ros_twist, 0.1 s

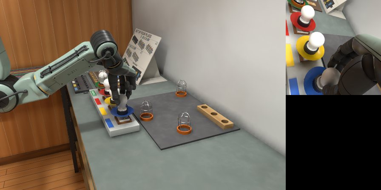R 478 108 132, 0 0 -100, 54 84 0, 38, tips 19 28 148, 31 84 149, 8 85 149, -14 49 75. Base. Camera 419 -762 512, 15 91 -39, 98 -17 -3

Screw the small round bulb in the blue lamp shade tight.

twist: {linear: {x: -0.001, y: 0.005, z: 0.000}, angular: {x: 0.00, y: -0.02, z: -1.33}}
gripper: {position: 0.023}
thumb: {thumb_x: 0.000, thumb_y: 0.000, thumb_z: 0.000}
index: {index_x: 0.000, index_y: 0.000, index_z: 0.000}
middle: {middle_x: 0.000, middle_y: 0.000, middle_z: 0.000}
ring: {ring_x: 0.000, ring_y: 0.005, ring_z: -0.018}
cmd_vel: {linear: {x: 0.000, y: 0.000}, angular: {z: 0.00}}
